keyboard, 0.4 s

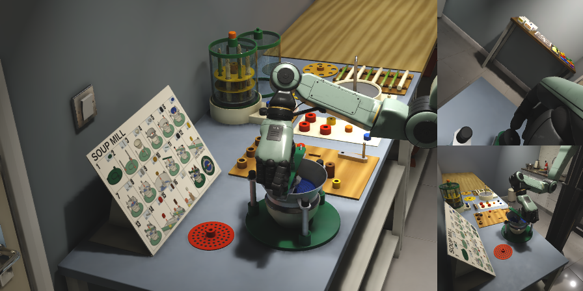R 95 891 1353, -1 100 -2, -32 -3 -95, 16, tips 23 32 129, 23 80 130, 8 52 90, -14 48 80. Base. Camera 1059, -3 49 87, 100 6 0

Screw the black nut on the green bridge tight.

> f1
